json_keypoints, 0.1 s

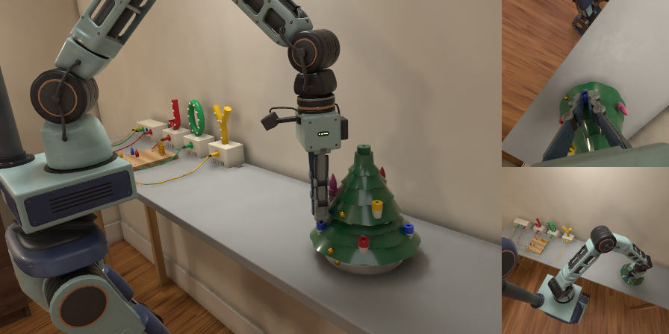R 319 -416 109, 0 0 -100, 57 82 0, 12. Base. Camera -198 -901 438, 57 76 -32, 78 -62 -8
{"arm": {"points": [318.2, -415.6, 228.6, 309.4, -429.2, 108.7, 327.8, -402.7, 108.6]}, "base": [0.0, 0.0, 0.000]}

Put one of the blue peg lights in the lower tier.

{"arm": {"points": [318.1, -415.4, 223.7, 310.4, -427.6, 103.7, 326.7, -404.1, 103.6]}, "base": [-0.1, 0.0, 0.000]}
